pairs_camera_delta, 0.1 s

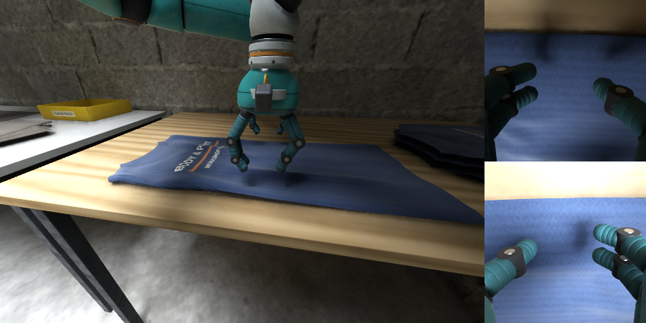R 36 1 292, -1 89 46, -99 -8 13, 49, tips 0 -34 145, 12 32 147, -12 32 146. L 77 -97 478, -1 89 46, 99 9 -14, 49, tips 0 34 145, 12 -33 147, -12 -33 147. Base. Head 45 28. Camera 200, 0 -88 -47

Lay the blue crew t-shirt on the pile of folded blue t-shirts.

R: position x=+1 y=+16 z=+10 rotation rx=+0.1 ry=+0.0 rz=+0.0 grip=+1 thumb thumb_x=+0 thumb_y=+0 thumb_z=+0 index index_x=+0 index_y=+0 index_z=+0 middle middle_x=+0 middle_y=+0 middle_z=+0 | L: position x=+1 y=+17 z=+9 rotation rx=+0.1 ry=+0.0 rz=-0.1 grip=-1 thumb thumb_x=+0 thumb_y=+0 thumb_z=+0 index index_x=+0 index_y=+0 index_z=+0 middle middle_x=+0 middle_y=+0 middle_z=+0 | base forward=+0 left=+0 turn_left=+0.0 | head pan=-0.1 tilt=+0.0
